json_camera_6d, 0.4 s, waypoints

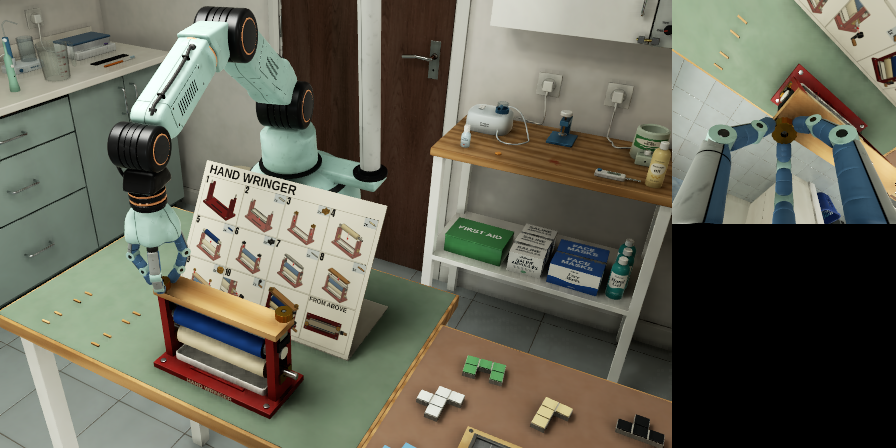R -306 98 1099, -1 87 50, 94 18 -30, 23, tips 0 -19 146, 18 9 146, -17 9 146. Base. Camera 816, 1 -87 -50
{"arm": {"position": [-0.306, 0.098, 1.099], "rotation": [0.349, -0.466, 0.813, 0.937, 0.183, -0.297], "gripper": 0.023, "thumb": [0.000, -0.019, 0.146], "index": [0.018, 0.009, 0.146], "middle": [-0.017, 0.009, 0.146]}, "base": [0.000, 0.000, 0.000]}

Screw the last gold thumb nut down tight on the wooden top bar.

{"arm": {"position": [-0.306, 0.097, 1.098], "rotation": [0.947, -0.151, 0.282, 0.320, 0.472, -0.822], "gripper": 0.008, "thumb": [0.000, -0.010, 0.142], "index": [0.002, 0.003, 0.139], "middle": [-0.004, 0.002, 0.140]}, "base": [0.000, 0.000, 0.000]}
